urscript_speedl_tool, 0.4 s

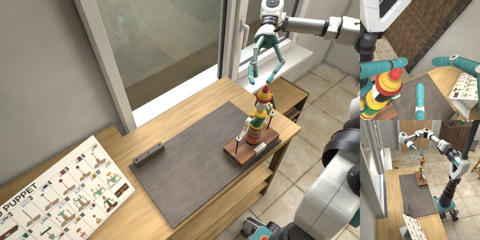R 229 554 636, -28 38 -88, -96 -7 27, 46, tips 0 -30 200, 25 15 199, -26 15 200. Base. Camera 950, -5 76 65, 100 7 0

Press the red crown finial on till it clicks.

speedl(in_tool([0.049, 0.003, -0.069, 0.00, 0.00, 0.00]), a=5)
rq_move(187)
set_thumb([0.000, 0.000, 0.000])
set_index([0.000, 0.000, 0.000])
set_middle([0.000, 0.000, 0.000])
set_base([0.000, 0.000, 0.000])
